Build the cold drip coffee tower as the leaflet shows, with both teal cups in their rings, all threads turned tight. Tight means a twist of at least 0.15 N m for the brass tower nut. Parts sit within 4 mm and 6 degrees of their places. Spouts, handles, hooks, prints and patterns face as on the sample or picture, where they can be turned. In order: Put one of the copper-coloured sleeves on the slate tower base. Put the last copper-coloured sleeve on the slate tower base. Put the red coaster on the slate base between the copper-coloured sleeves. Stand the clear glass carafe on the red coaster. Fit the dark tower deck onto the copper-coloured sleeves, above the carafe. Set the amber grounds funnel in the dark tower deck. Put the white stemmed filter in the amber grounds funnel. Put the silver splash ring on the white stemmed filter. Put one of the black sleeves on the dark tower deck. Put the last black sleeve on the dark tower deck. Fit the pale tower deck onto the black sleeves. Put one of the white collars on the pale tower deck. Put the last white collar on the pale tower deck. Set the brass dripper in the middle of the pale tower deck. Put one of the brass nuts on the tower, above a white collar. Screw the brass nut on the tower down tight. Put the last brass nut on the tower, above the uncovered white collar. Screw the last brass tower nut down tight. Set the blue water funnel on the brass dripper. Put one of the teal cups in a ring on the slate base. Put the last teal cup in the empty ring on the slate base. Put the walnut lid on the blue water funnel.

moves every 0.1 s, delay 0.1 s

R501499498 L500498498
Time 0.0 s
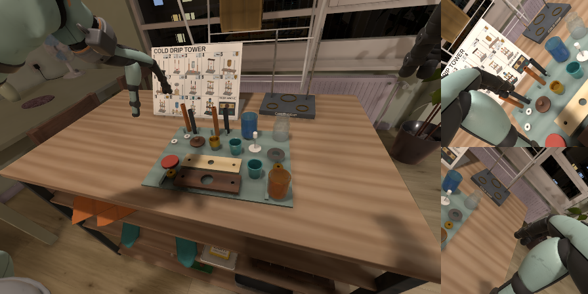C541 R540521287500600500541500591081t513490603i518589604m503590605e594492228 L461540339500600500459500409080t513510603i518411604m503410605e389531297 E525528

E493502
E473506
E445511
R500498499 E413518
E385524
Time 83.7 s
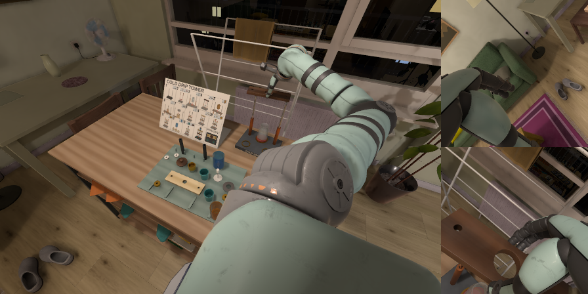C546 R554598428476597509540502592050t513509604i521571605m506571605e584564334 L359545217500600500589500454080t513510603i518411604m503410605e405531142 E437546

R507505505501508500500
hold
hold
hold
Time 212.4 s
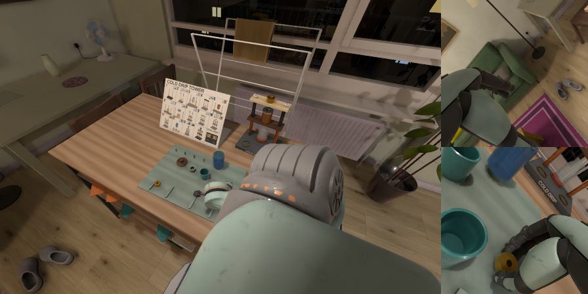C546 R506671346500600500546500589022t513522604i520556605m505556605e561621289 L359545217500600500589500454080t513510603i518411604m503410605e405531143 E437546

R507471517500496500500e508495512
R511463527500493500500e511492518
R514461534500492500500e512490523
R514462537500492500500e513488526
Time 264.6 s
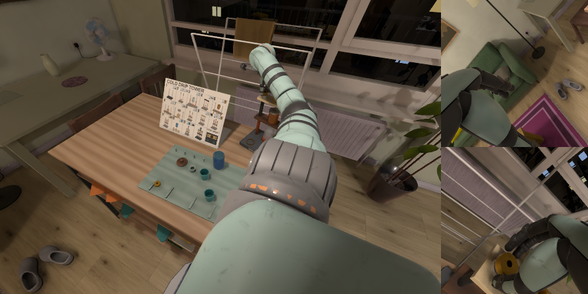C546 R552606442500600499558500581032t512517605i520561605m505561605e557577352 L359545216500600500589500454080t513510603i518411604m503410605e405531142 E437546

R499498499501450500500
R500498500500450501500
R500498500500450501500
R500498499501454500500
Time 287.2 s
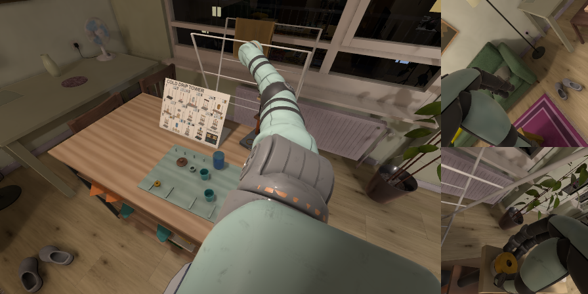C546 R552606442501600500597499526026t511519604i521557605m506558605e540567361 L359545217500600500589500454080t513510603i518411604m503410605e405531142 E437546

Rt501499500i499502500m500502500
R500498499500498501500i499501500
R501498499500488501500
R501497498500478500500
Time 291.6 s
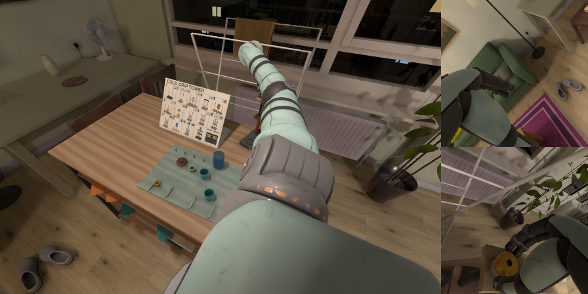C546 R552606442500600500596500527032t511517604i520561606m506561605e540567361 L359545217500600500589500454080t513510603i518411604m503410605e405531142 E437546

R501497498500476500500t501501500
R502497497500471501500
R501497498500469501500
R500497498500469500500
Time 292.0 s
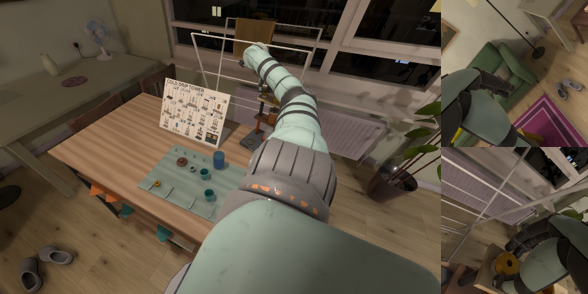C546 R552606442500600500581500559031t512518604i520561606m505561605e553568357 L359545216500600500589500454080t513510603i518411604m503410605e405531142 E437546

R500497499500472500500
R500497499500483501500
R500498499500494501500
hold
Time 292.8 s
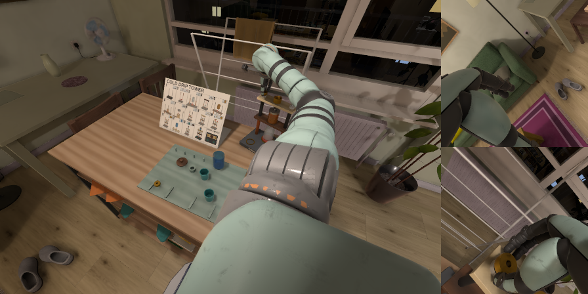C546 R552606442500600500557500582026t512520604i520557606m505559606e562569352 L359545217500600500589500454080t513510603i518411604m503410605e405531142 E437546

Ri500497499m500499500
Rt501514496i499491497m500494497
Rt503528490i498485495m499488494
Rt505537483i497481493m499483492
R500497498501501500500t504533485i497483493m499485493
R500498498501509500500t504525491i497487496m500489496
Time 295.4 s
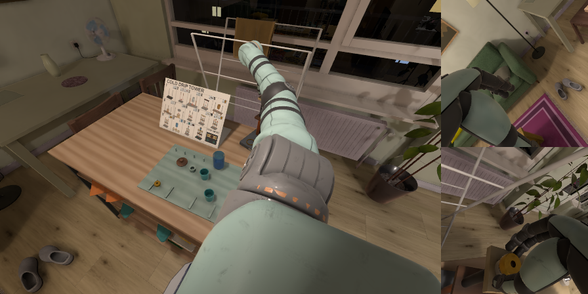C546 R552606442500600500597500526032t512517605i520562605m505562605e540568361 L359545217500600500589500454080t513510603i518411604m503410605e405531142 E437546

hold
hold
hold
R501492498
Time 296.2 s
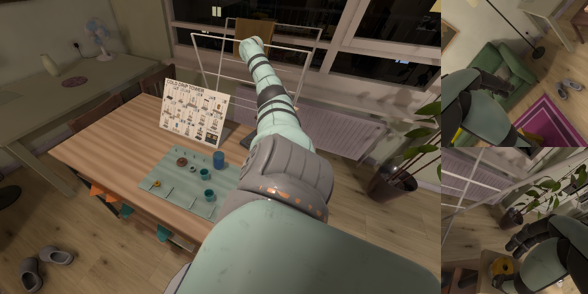C546 R552603442500600500597500526031t512517605i520561605m505561605e537568362 L359545217500600500589500454080t513510603i518411604m503410605e405531142 E437546

R501480498
R501487498
R501493498
hold
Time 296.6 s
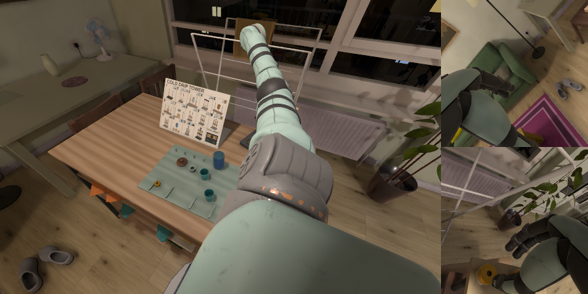C546 R552593442500600500597500526031t512517605i520561605m505561605e537565363 L359545217500600500589500454080t513510603i518411604m503410605e405531142 E437546

hold
hold
R498498499500499500500
R488497501500495500500
R471496503500488501500
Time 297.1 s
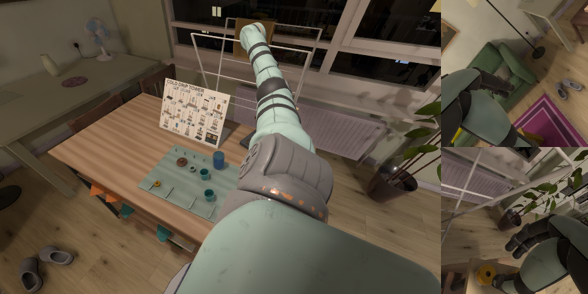C546 R552592442500600500596500527031t512517605i520561605m505561605e537565362 L359545217500600500589500454080t513510603i518411604m503410605e405531142 E437546

R449496504501480502500
R427496501501472502500e489515499
R407496493501464502500e487517498
R390497479500456502500e484520497
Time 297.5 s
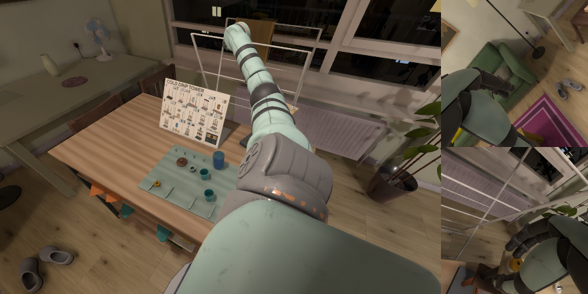C546 R530592444499600501585501553031t512517605i520561605m505561605e532569362 L359545217500600500589500454080t513510603i518411604m503410605e405531142 E437546

R379497460499451502500e480521496
R376499439499447502500e478523495
R382498420499444502500e478522493
R395499404499444501500e477521492
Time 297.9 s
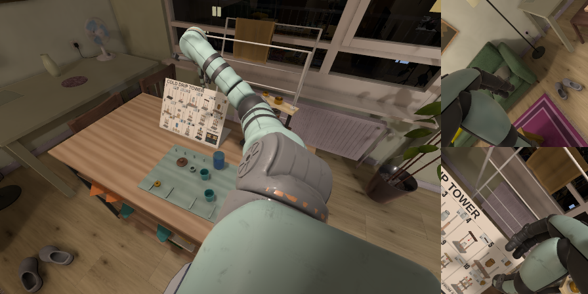C546 R486591432498600499539501592031t512517605i520561605m505561605e524578361 L359545216500600500589500454080t513510603i518411604m503410605e406531142 E437546

R414499396499446500500e478518492
R436498397499451500500e480516492
R456497406500457501500e483514492
R473498424500466501500e486511492
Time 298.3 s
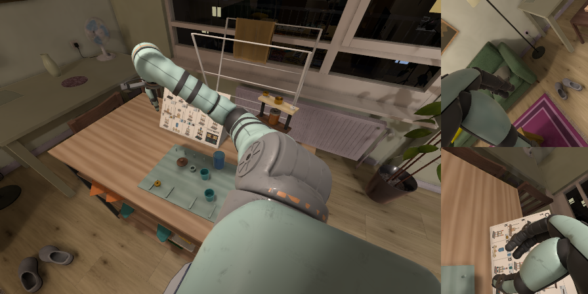C546 R441591387501600499452501588031t512517605i520561605m505561605e515586358 L360545216500600500589500454080t513510603i518411604m503410605e406531142 E437546

R486498446499476500500e491507495
R495498470499487500500e495504497
hold
hold
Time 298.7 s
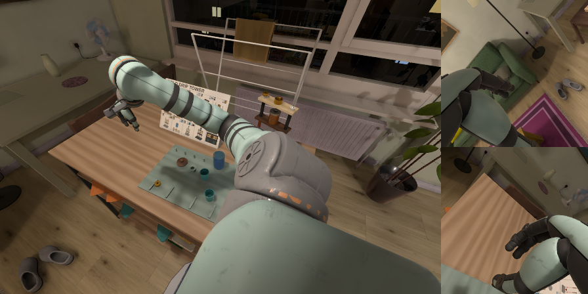C546 R432591362501600501423500564031t512517605i520561605m505561605e511589356 L359545216500600500589500454080t513510603i518411604m503410605e406531142 E437546

R501499500
hold
R501498499t500496500i500504500m500504500
R501495499500502501500
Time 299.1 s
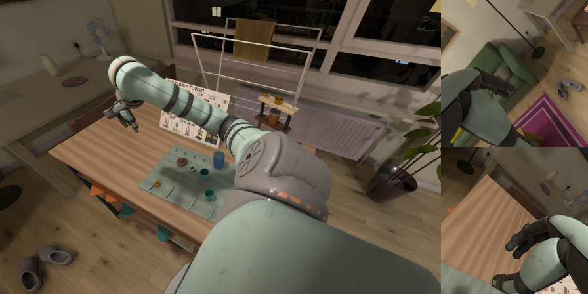C546 R432591362500600500423500564032t512517605i520561605m505561605e511590355 L359545216500600500589500454080t513510603i518411604m503410605e406531142 E437546

R501494499500504501500
R501498500500508500500
R501503500500513500500
R501509500500516500500
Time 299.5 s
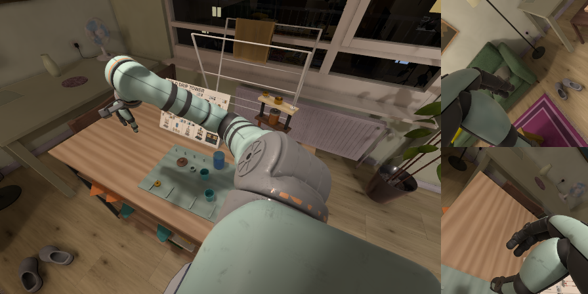C546 R432591362500600500429500571039t512514605i520565605m505565605e510588356 L359545216500600500589500454080t513510603i518411604m503410605e406531142 E437546

R501514500500518500500
R501517499500518500500
R501519499500518500500e494506496
R501521499500518500500e493508495
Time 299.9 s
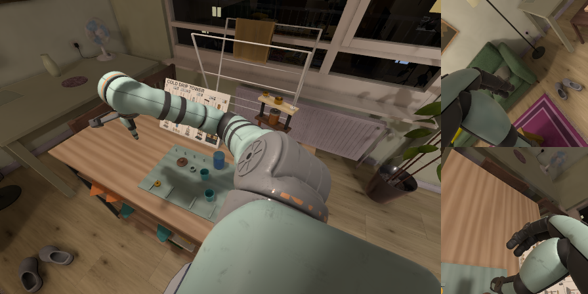C546 R432598362500600500451500587039t512514605i520565605m505565605e509587356 L359545216500600500589500454080t513510603i518411604m503410605e406531142 E437546

R502522499500519500500e495504497
R501523500500519500500e496497501
R501525500500518500500e495497500
R502527500500518500500e494503497
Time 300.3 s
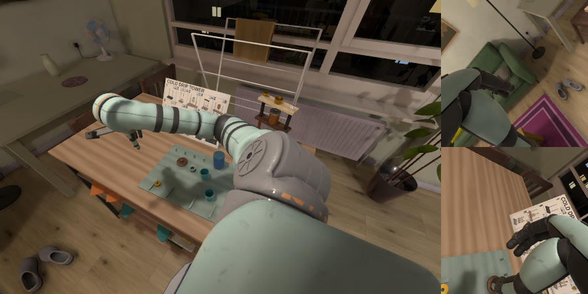C546 R432608362500600500477500597039t512514605i520565605m505565605e507589355 L360545216500600500589500454080t513510603i518411604m503410605e406531142 E437546

R501528499500518500500e492501497
R501530499500518500500e491500498
R501532500500519501500
R501535500500519501500
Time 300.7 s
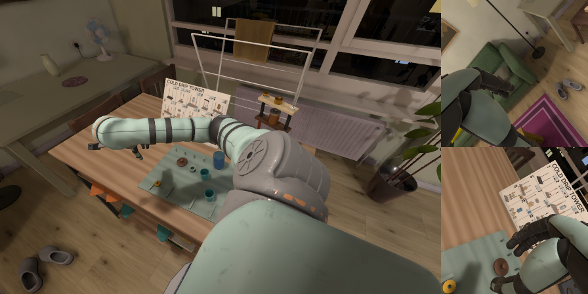C546 R432622362500600500505500600039t512514605i520565605m505565605e504589355 L360545216500600500589500454080t513510603i518411604m503410605e406531142 E437546

R501537499500518500500
R502542499500517500500
R501546500500517500500e490528475
R501548500501515500500e490528473
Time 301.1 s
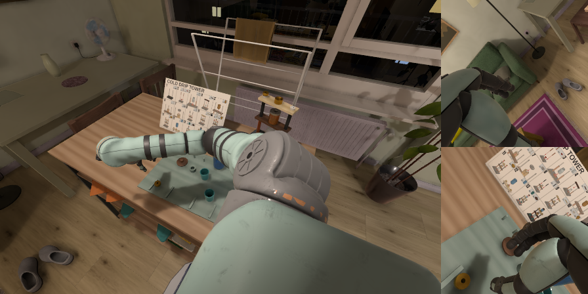C546 R432640362500600500532500595039t512514605i520565605m505565605e500595349 L360545216500600500589500454080t513510603i518411604m503410605e406531142 E437546

R502547499501511501500
R501538499500506501500
R501527500500503501500
R501515500
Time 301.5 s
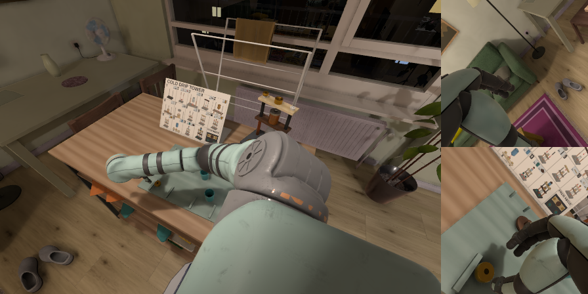C546 R432660362500600500546500589039t512514605i520565605m505565605e496604341 L360545216500600500589500454080t513510603i518411604m503410605e406531142 E437546

R501506500
R501501499500500500500
hold
R501498500
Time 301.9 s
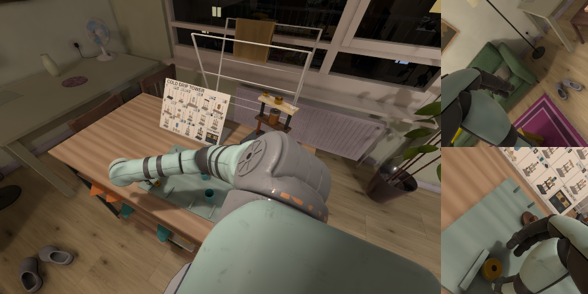C546 R432663362500600500546500589039t512514605i520565605m505565605e495605339 L360545216500600500589500454080t513510603i518411604m503410605e406531142 E437546

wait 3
R502499501
hold
hold
R502504500
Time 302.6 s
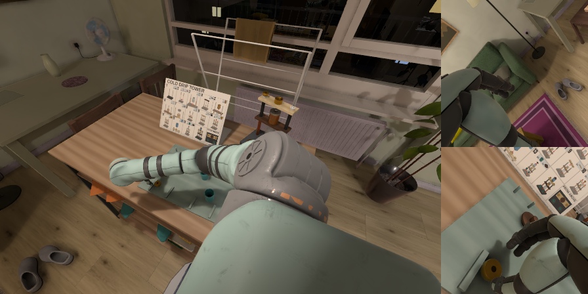C546 R432663362500600500546500589039t512514605i520565605m505565605e495604340 L360545216500600500589500454080t513510603i518411604m503410605e406531142 E437546

R502511500
R501515500
R501515500
R501510500
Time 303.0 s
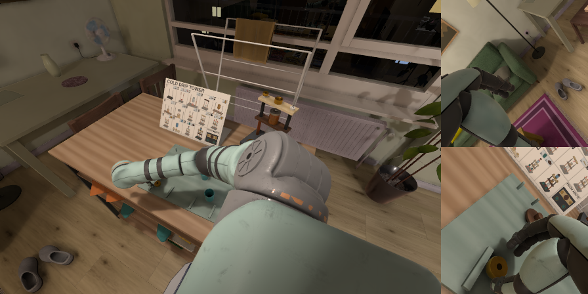C546 R433668362500600500547500588039t512514605i520565605m505565605e494605339 L360545216500600500589500454080t513510603i518411604m503410605e406531142 E437546

R501504500
R501501499
hold
hold
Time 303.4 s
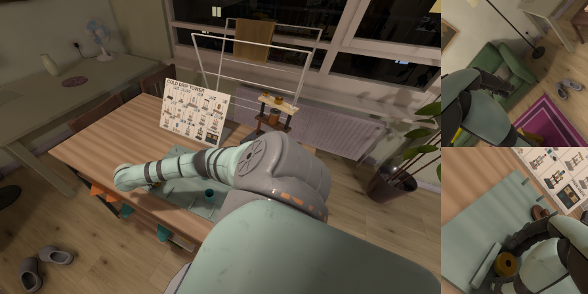C546 R433671362500600500547500589039t512514605i520565605m505565605e493606338 L360545216500600500589500454080t513510603i518411604m503410605e406531142 E437546

Rt500504500i500498500m500497500
Rt500506500i500495500m500495500
Rt500506500
Rt500505500i500495500m500495500
Rt500505500i500496500m500495500
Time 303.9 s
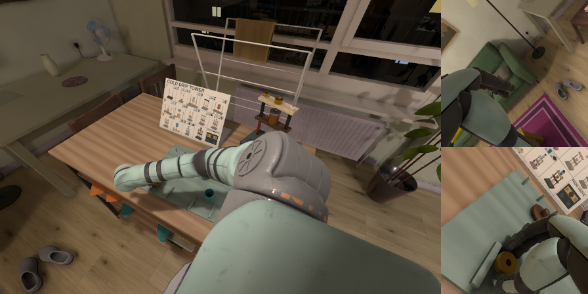C546 R433671362500600500547500589030t512519605i520561605m505561605e493606338 L360545216500600500589500454080t513510603i518411604m503410605e406531142 E437546

Rt500505500i500496500m500495500
Rt501500500i500495500m500495500
Rt501503499i500499500m500499500
Rt501508498i499498499m500498499
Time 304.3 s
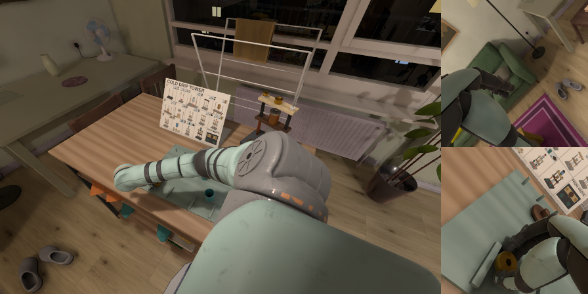C546 R433671362500600500547500589024t512521605i520557605m505557606e493606338 L360545216500600500589500454080t513510603i518411604m503410605e406531142 E437546

Rt500512497i499498499m500498498
Ri499497499m500497498
Ri500495499m500495499
Rm500495499
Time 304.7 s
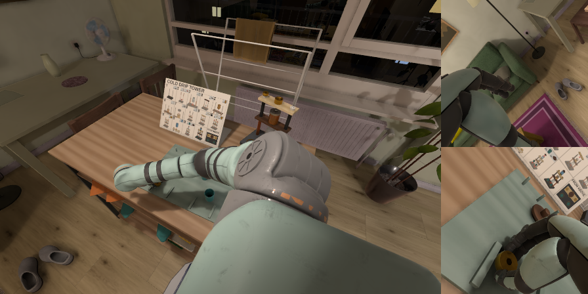C546 R433671362500600500547500589022t513523604i520558605m505557605e493606338 L360545216500600500589500454080t513510603i518411604m503410605e406531142 E437546

hold
Rm500495498
hold
Re501507492
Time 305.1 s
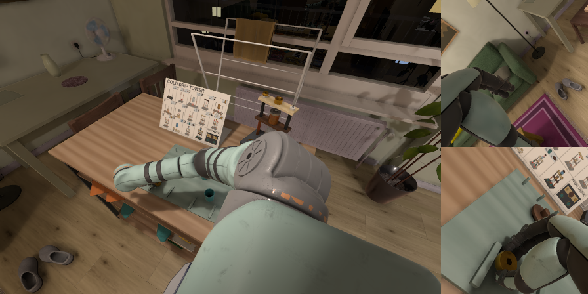C546 R433671362500600500547500589022t513523604i521558605m505557605e493606338 L360545216500600500589500454080t513510603i518411604m503410605e406531142 E437546

Re503516482
Re502520476
Re500518475
Re498516475
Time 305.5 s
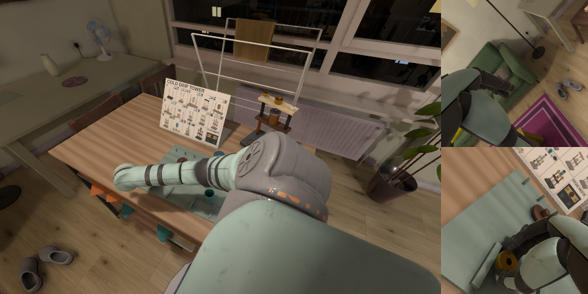C546 R433671362500600500547500589022t513523604i521558605m505557605e494611331 L360545216500600500589500454080t513510603i518411604m503410605e406531142 E437546

Re496513474
Re496511476
hold
hold
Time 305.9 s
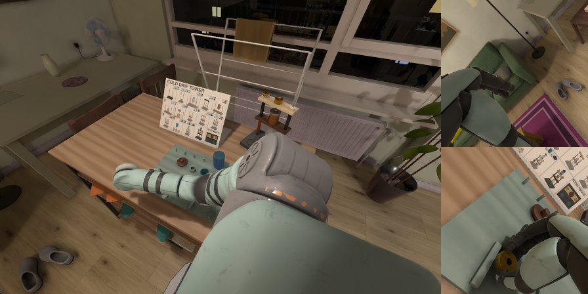C546 R433671362500600499547500588022t513523604i521557605m505557605e493617320 L360545216500600500589500454080t513510603i518411604m503410605e406531142 E437546

hold
R504490502
R509481504
R521475507500499500500
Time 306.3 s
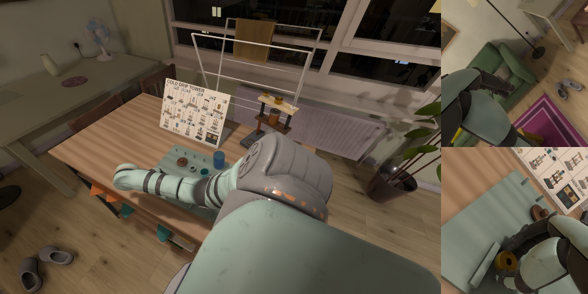C546 R433669362500600500547500589022t513523604i521557605m505557605e494618320 L360545216500600500589500454080t513510603i518411604m503410605e406531142 E437546

R534470511500498500500
R541468515500498500500
R544470516500498500500
R544472517500498500500
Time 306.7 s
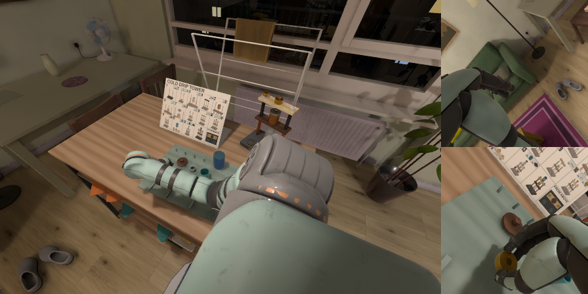C546 R446657367500600500544500590022t513523604i521557605m505557605e505622319 L360545216500600500589500454080t513510603i518411604m503410605e406531142 E437546

R544472517500498499500e530502505
R544473517500498499500e530500506
R545473517500498499500e530499505
R545474516500498500500e529498505
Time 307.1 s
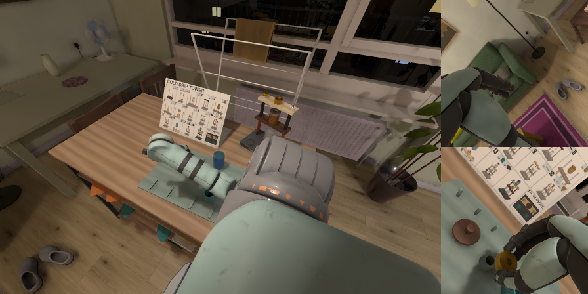C546 R464646374499600500541500591022t513523604i521557605m505557605e519624321 L359545217500600500589500454080t513510603i518411604m503410605e406531142 E437546

R545474516500498500500e528497505
R545474516500498499500e528495506
R545475516500498499500
R545476517500498499500
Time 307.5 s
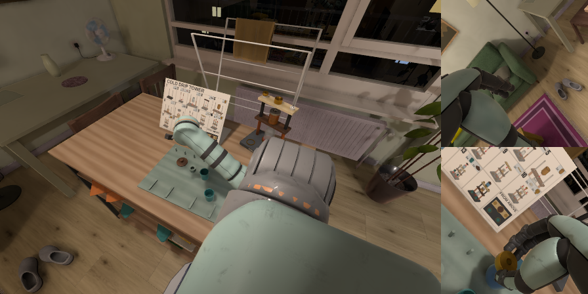C546 R484634381499600500538501592022t513523604i521557605m505557605e532622323 L359545217500600500589500454080t513510603i518411604m503410605e406531142 E437546

R545476517500498500500
R546476517500498500500e532487507
R546476516501498499500e533484507
R546476516501498499500e532484505
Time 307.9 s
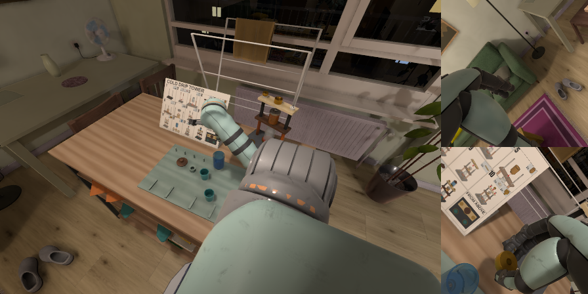C546 R504624389499600499535501594022t513523604i521557605m505557605e545618325 L359545217500600500589500454080t513510603i518411604m503410605e405531142 E437546

R546477516500498500500e530483504
R546478517500498500500
R546478517500498500500
R547478516500498500500
